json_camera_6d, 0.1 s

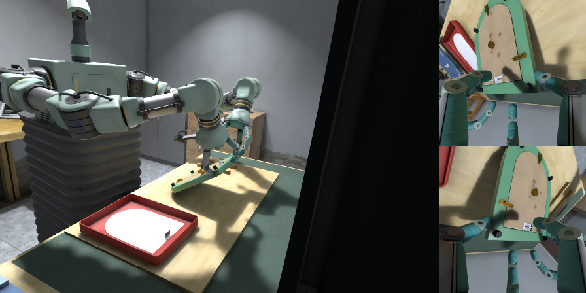R -9 46 781, 12 71 69, 39 -67 63, 81, tips 0 -50 147, 41 24 147, -41 24 147. L 40 15 887, -27 95 -18, 30 26 92, 81, tips 0 50 147, 42 -24 146, -42 -24 146. Base. Camera 443, 8 -95 -30
{"right": {"position": [-0.009, 0.046, 0.781], "rotation": [-0.912, -0.197, 0.359, 0.392, -0.675, 0.625], "gripper": 0.081, "thumb": [0.000, -0.050, 0.147], "index": [0.041, 0.024, 0.147], "middle": [-0.041, 0.024, 0.147]}, "left": {"position": [0.040, 0.015, 0.887], "rotation": [-0.916, -0.193, 0.351, 0.297, 0.260, 0.919], "gripper": 0.081, "thumb": [0.000, 0.050, 0.147], "index": [0.042, -0.024, 0.146], "middle": [-0.042, -0.024, 0.146]}, "base": [0.000, 0.000, 0.000]}

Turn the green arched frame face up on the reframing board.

{"right": {"position": [0.006, -0.007, 0.763], "rotation": [-0.909, -0.192, 0.369, 0.393, -0.686, 0.612], "gripper": 0.066, "thumb": [0.000, -0.039, 0.146], "index": [0.041, 0.024, 0.146], "middle": [-0.041, 0.024, 0.147]}, "left": {"position": [0.054, -0.036, 0.862], "rotation": [-0.910, -0.190, 0.369, 0.312, 0.273, 0.910], "gripper": 0.066, "thumb": [0.000, 0.038, 0.146], "index": [0.041, -0.024, 0.147], "middle": [-0.041, -0.024, 0.147]}, "base": [0.000, 0.000, 0.000]}
